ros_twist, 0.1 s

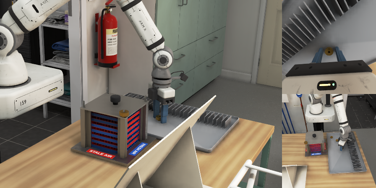R 552 244 16, 0 0 -100, 84 -54 0, 42. Base. Camera 1181 -1059 643, -45 82 -35, 87 49 3

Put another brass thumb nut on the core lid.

twist: {linear: {x: 0.000, y: 0.000, z: 0.000}, angular: {x: 0.00, y: 0.00, z: 0.00}}
gripper: {position: 0.022}
cmd_vel: {linear: {x: 0.000, y: 0.000}, angular: {z: 0.00}}
